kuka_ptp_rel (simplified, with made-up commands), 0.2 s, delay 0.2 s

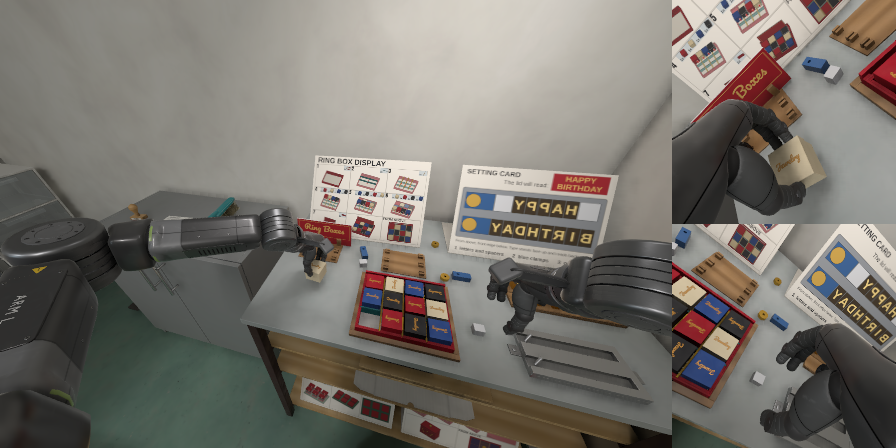R joints 112 60 -99 131 -114 78 -105, 428 -204 172, 0 0 -100, 100 -1 0, 54, tips 15 12 124, 24 81 126, 7 81 125, -10 40 66, -21 39 60. L joints 96 52 -100 107 58 -57 57, 540 205 78, 1 0 -100, -99 15 -1, 44, tips 15 -17 124, 24 -75 125, 7 -75 125, -9 -40 62, -21 -40 56. Torso joints 257. Base. Head 15 31. Camera 116 23 543, 79 22 -58, 26 -97 -2

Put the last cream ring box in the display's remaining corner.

R: PTP_REL {A1 0.00, A2 -0.05, A3 0.00, A4 -0.04, A5 0.01, A6 0.01, A7 0.01}
L: PTP_REL {A1 0.14, A2 -5.22, A3 1.24, A4 3.93, A5 -2.33, A6 -6.66, A7 10.01}
L: GRIP(28.6)
L: SET_ring({ring_x 0.0, ring_y 0.0, ring_z -0.9})
L: SET_little({little_x -0.2, little_y -1.0, little_z -0.9})
